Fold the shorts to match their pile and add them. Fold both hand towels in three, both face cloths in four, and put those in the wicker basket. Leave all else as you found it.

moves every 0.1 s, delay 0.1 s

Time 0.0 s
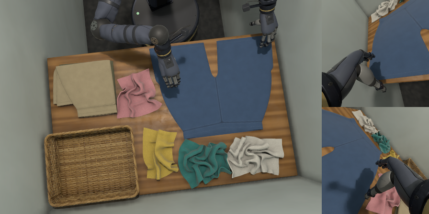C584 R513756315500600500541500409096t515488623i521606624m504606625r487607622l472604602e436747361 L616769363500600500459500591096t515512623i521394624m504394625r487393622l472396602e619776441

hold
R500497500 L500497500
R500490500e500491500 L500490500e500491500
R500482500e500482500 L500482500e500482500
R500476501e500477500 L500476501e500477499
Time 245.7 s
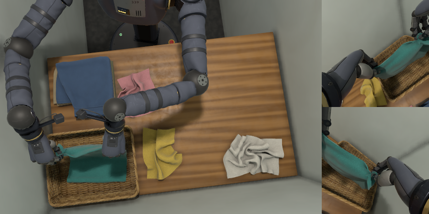C584 R405721230501599488519488403000t520549621i524561627m506555626r488548621l472551609e364712326 L453719235484598489507512599000t516460625i522446627m504453626r487453621l472451609e527706294

R488502500500501500500 L490502500500500499500
R489501501500501500500
R488502501
hold
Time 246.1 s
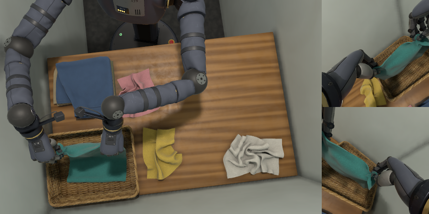C584 R406720231501599488519488403000t520549621i524561627m506555626r488548621l472551609e365712325 L453719236485598488507513599000t516460625i522446627m504453626r487453621l472451609e526706294

hold
R486503498 L491502498
R486503498
L491503498
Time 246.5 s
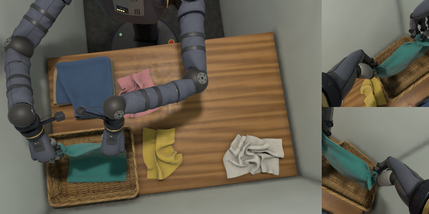C584 R406721231501599488519488403000t520549621i524561627m506555626r488548621l472551609e366712325 L453718236484598488507513599000t516460625i522446627m504453626r487453621l472451609e527706294

hold
hold
hold
L489504496
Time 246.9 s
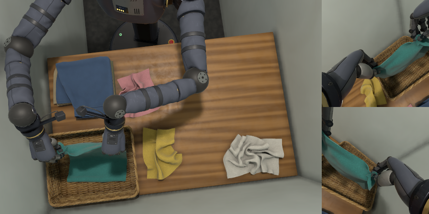C584 R406721231501599488519488403000t520549621i524561627m506555626r488548621l472551609e366712325 L454718236484598488507513599000t516460625i522446627m504453626r487453621l472451609e528706294

R484503496 L488504496
hold
hold
hold
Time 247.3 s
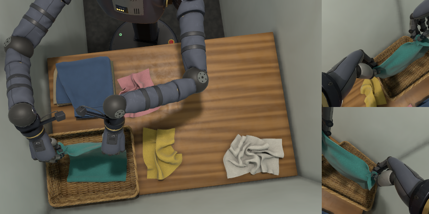C584 R406721231501599488519488403000t520549621i524561627m506555626r488548621l472551609e366712325 L454718236484598488507513599000t516460625i522446627m504453626r487453621l472451609e528706294

R485504494498501498500 L490505492499500498500
R486505491495502498500 L492505488497500499500
R488506496501500499500 L488504497501500499500
hold
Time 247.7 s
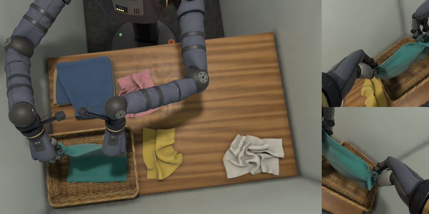C584 R407720231501599488519488403000t520549621i524561627m506555626r488548621l472551609e366712324 L455718235484598486507516599000t516460625i522446627m504453626r487453621l472451609e529707294

R488506495 L487503499
R487506494500501499500
hold
R487506495
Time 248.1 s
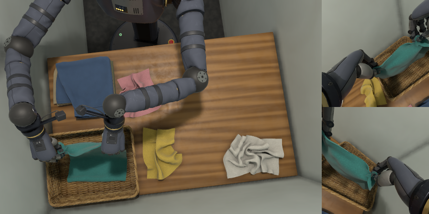C584 R407720231501599487519487403000t520549621i524561627m506555626r488548621l472551609e367712324 L454718237484598487507514599000t516460625i522446627m504453626r487453621l472451609e529707294

hold
hold
hold
hold
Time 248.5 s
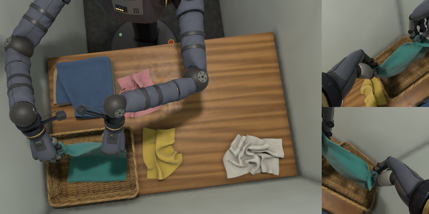C584 R407720231501599487519487403000t520549621i524561627m506555626r488548621l472551609e367712324 L454718237484598487507514599000t516460625i522446627m504453626r487453621l472451609e529707294

hold
hold
hold
hold
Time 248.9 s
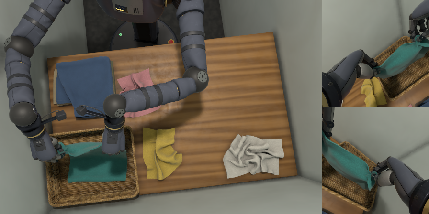C584 R407720231501599487519487403000t520549621i524561627m506555626r488548621l472551609e367712324 L454718237484598487507514599000t516460625i522446627m504453626r487453621l472451609e529707294

hold
R487507492 L490504491
R489507489501501499500 L491505488
R492507486502501499500 L493505485502500498500
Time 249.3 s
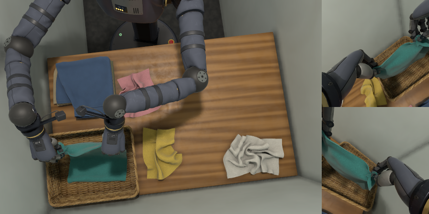C584 R407720231501599487518487403000t520549621i524561627m506555626r488548621l472551609e367712324 L454718236484598487507514599000t516460625i522446627m504453626r487453621l472451609e529707294

R495507484502502499500 L497506482
R495505494501500500500 L495504494
hold
hold
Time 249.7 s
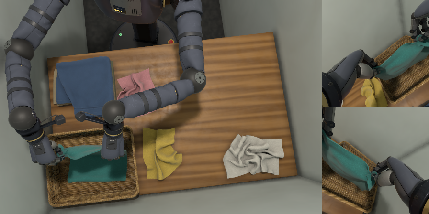C584 R406721228502599488518488402000t520549621i524561627m506555626r488548621l472551609e369711323 L453719233485598489507512599000t516460625i522446627m504453626r487453621l472451609e529707294

R494503498
R494503497
hold
R494502497 L495502497
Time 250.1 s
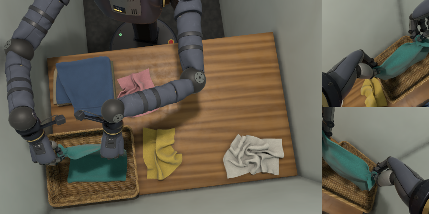C584 R406722229502599489518489402000t520549621i524561627m506555626r488548621l472551609e369711322 L453719234485598489507512599000t516460625i522446627m504453626r487453621l472451609e529707294

L496502498
L496502498
hold
hold
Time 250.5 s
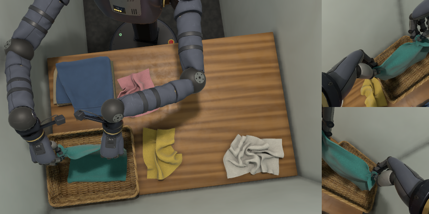C584 R406722229502599489518489402000t520549621i524561627m506555626r488548621l472551609e369711323 L453719234485598489507512599000t516460625i522446627m504453626r487453621l472451609e529707294

hold
hold
hold
R500502498 L501502497
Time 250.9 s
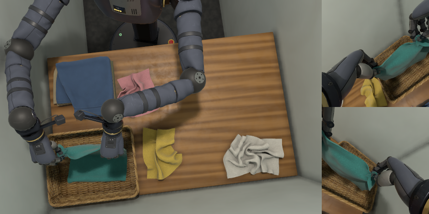C584 R406722229502599489518489402000t520549621i524561627m506555626r488548621l472551609e369711323 L453719234485598489507512599000t516460625i522446627m504453626r487453621l472451609e529707294

R504502497 L506502497
R507503497 L509502497
R510502498 L511501498
R512500500 L512500500
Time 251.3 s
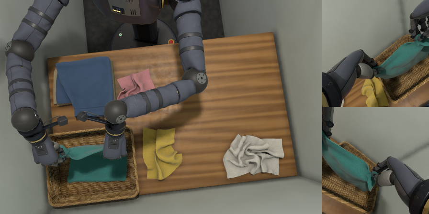C584 R408722228502599489518489402000t520549621i524561627m506555626r488548621l472551609e370711322 L456720233486598489507512599000t516460625i522446627m504453626r487453621l472451609e531707294

R512498501 L512499501
R507498501
L502500500
hold
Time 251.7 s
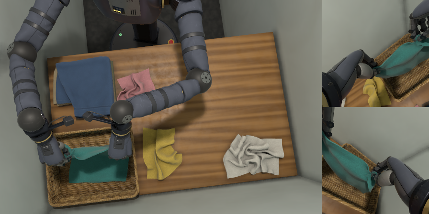C584 R413722228502599489518489402000t520549621i524561627m506555626r488548621l472551609e373711321 L459719233486598489507512599000t516460625i522446627m504453626r487453621l472451609e535708294

hold
R500500500
hold
L501499501
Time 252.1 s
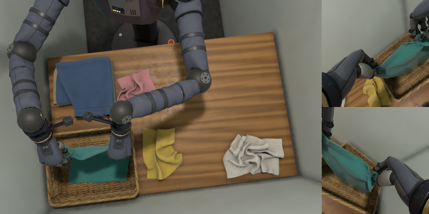C584 R412722228502599489518489402000t520548621i524561627m506555626r488548621l472551609e373711321 L459720233486598489507512599000t516460625i522446627m504453626r487453621l472451609e535708294

hold
hold
hold
L501499500
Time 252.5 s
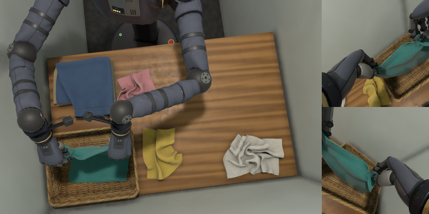C584 R412722228502599489518489402000t520548621i524561627m506555626r488548621l472551609e373711321 L459719233486598489507512599000t516460625i522446627m504453626r487453621l472451609e535708294

hold
hold
R500499500e506509498
Re511516496
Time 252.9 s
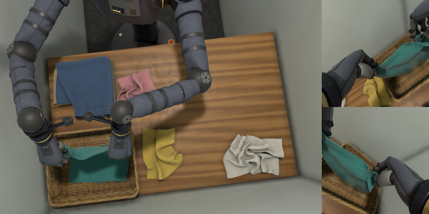C584 R412722228502599489518489402000t520549621i524561627m506555626r488548621l472551609e373711321 L459719233486598489507512599000t516460625i522446627m504453626r487453621l472451609e535708294

R501501500500500500500e514519495
Re514518496
Re513513496
hold
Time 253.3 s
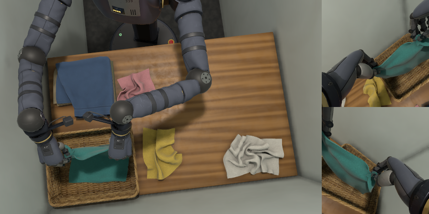C584 R413722228502599489518488402000t520549621i524561627m506555626r488548621l472551609e378718319 L460719233486598489507512599000t516460625i522446627m504453626r487453621l472451609e535708294

hold
hold
hold
hold
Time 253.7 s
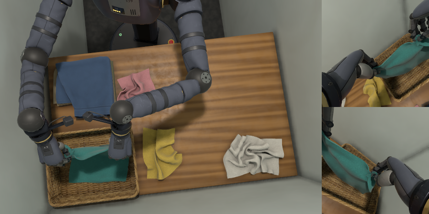C584 R412722228502599489518488402000t520549621i524561627m506555626r488548621l472551609e380720318 L459719233486598489507512599000t516460625i522446627m504453626r487453621l472451609e535708294

hold
R499500500 L500499500
R497500499 L498499497499500500500
R495500496499501500500 L497500493497500500500
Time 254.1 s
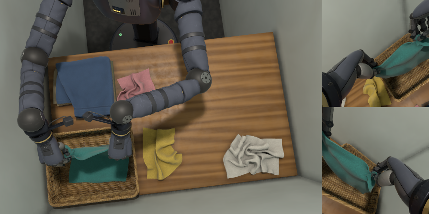C584 R412722227502599489518488402000t520549621i524561627m506555626r488548621l472551609e380720318 L459719233486598489507512599000t516460625i522446627m504453626r487453621l472451609e535708294

R493500492 L496501487496500500500
R492501489499501500500 L496502483496500501500
R493502488498501500500 L496502481496500501500
R494504487497501499500 L497503481496500500500
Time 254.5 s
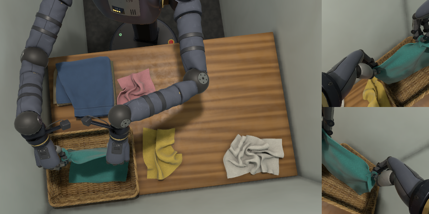C584 R409722224502599487517487402000t520549621i524561627m506555626r488548621l472551609e380719318 L457720226485598484507517598000t516460625i522446627m504453626r487453621l472451609e533708294

R494507487496501499500 L498506482495500500500
R495510487495501500500 L499509484495500500500
R497513487495501500500 L500512485495500501500
R498514487496501500500 L501514485496500501500
